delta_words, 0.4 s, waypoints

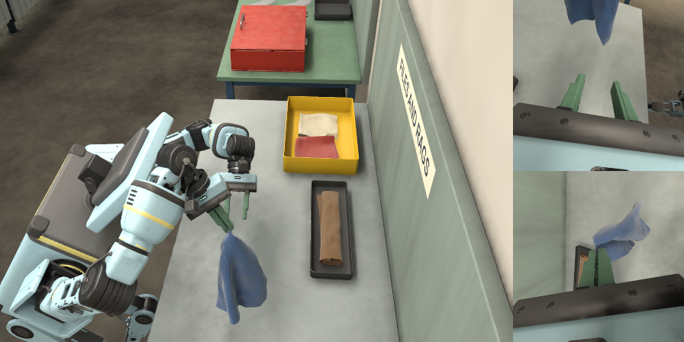R -91 879 822, 48 86 -15, -86 43 -29, 2. L -88 1070 1043, -7 59 -80, -100 -1 9, 41. Base. Camera 1276, -2 65 76, 100 3 0

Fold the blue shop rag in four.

R right 0 tipaway 0 close 2 L away 1 B500511499
